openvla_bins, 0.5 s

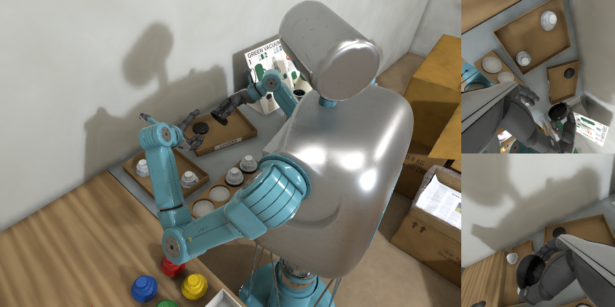R -38 -139 1173, -66 73 -17, -40 -15 91, 69, tips 15 4 125, 21 88 125, 4 89 126. L -108 -91 1040, 51 -61 61, -1 -71 -70, 87, tips 15 4 124, 21 -98 125, 4 -97 126. Base. Camera 1796, -1 -72 -70

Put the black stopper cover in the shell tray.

113 131 80 97 67 147 143 128 128 128 128 128 128 128 128 128 128 128 128 128 128 128 229 128 128 128 128 128 128 128 128 128 128 128 128
